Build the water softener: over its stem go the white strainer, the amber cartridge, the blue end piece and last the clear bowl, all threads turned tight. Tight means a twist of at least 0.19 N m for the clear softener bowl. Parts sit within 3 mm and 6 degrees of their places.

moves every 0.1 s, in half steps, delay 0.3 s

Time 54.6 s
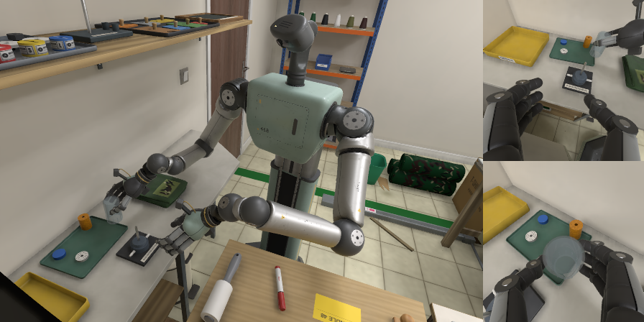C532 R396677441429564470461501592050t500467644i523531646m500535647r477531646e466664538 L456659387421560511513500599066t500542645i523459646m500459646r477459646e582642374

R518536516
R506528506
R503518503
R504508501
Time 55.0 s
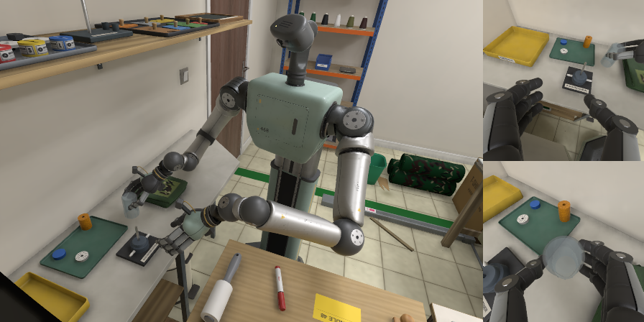C532 R403684449429564470461500592050t500467644i523531646m500535647r477531646e468660549 L456659387421560511513500599066t500542645i523459646m500459646r477459646e582642374

hold
hold
hold
R502498501t500515497i500496500m500487498r500496500
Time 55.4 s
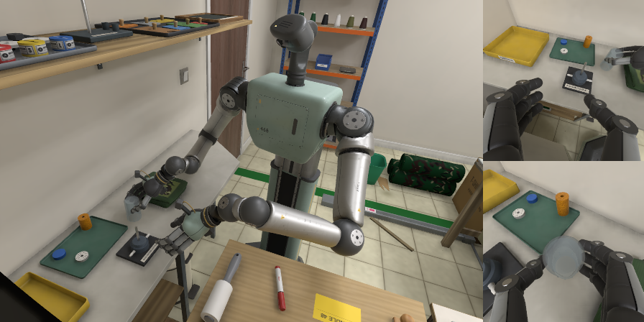C532 R403688449429564470461500592050t500467644i523531646m500535647r477531646e470660549 L455659387421560511513500599066t500542645i523459646m500459646r477459646e582642374

Rt500504503i500511503m500500502r500510503
Rt500481506i500541500m500516504r500540500
Rt500465502i500557491m500533500r500557491
Rt500460498i500552484m500530498r500552484
Ri500535482m500521496r500535482
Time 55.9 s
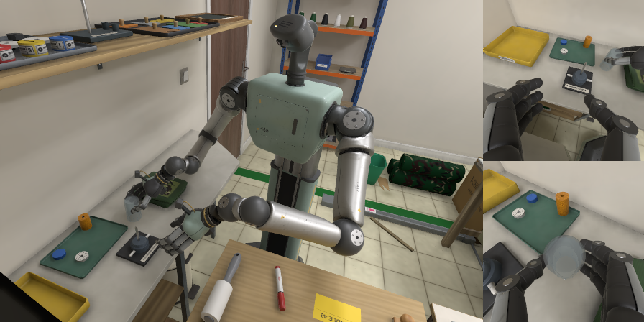C532 R403688449429564470461500592057t500465648i523545650m500540649r477544650e470660549 L455659387421560511513500599066t500542645i523459646m500459646r477459646e582642374

Rt500486496i500516489m500511497r500518487
Rt500492497i500509493r500509493
Rr500503497
R502486501t500500499m500496500
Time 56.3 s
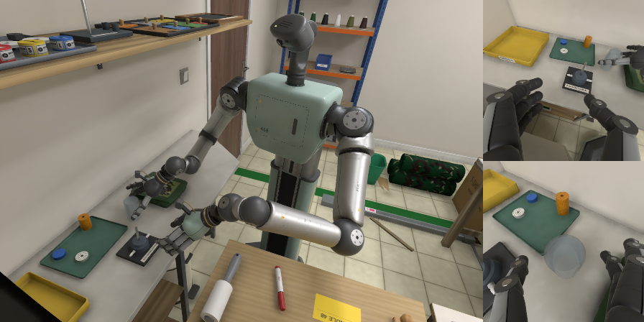C532 R403688449429564470461500592124t500429647i523598633m500570647r477600632e470660549 L455659387421560511513500599066t500542645i523459646m500459646r477459646e582642374

R503464499t500506499m500492500
R498438493500502500500t500509500m500489500
R490416480503504499500t500510500m500489500
R477418461505504497500t500510500m500490500
